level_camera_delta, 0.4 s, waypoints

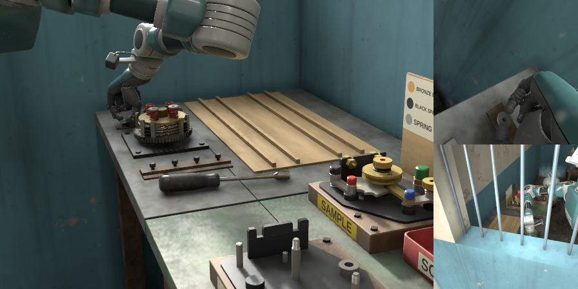R -224 406 1344, 1 100 0, -74 0 68, 7, tips 18 30 107, 18 61 109, 7 44 67, -9 40 59, -21 39 54. Base. Camera 411, -1 33 94, 100 3 0

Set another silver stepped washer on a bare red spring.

R508468491500500500493t500504498i501494498m500501497r499501498l500501498 B500500500
